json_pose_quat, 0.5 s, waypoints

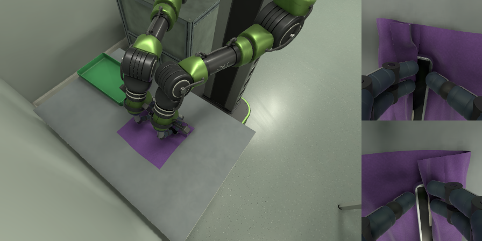R 512 -26 23, -27 0 -96, -96 0 27, 14, tips 0 -16 145, 12 14 147, -12 16 147. L 511 76 24, -22 0 -97, 97 -1 -22, 9, tips 0 13 144, 12 -12 145, -12 -14 146. Base. Camera 730 287 619, -39 -30 -87, -62 78 0
{"right": {"position": [0.512, -0.026, 0.023], "rotation": [0.098, 0.699, -0.702, -0.097], "gripper": 0.014, "thumb": [0.000, -0.016, 0.145], "index": [0.012, 0.014, 0.147], "middle": [-0.012, 0.016, 0.147]}, "left": {"position": [0.511, 0.076, 0.024], "rotation": [0.080, -0.705, -0.700, 0.079], "gripper": 0.009, "thumb": [0.000, 0.013, 0.144], "index": [0.012, -0.012, 0.145], "middle": [-0.012, -0.014, 0.146]}, "base": [0.000, 0.000, 0.000]}

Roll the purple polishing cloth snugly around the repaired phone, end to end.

{"right": {"position": [0.498, -0.025, 0.021], "rotation": [0.112, 0.697, -0.700, -0.110], "gripper": 0.013, "thumb": [0.000, -0.016, 0.146], "index": [0.012, 0.015, 0.146], "middle": [-0.012, 0.016, 0.148]}, "left": {"position": [0.499, 0.077, 0.023], "rotation": [0.104, -0.702, -0.697, 0.103], "gripper": 0.012, "thumb": [0.000, 0.017, 0.146], "index": [0.012, -0.014, 0.146], "middle": [-0.012, -0.014, 0.147]}}
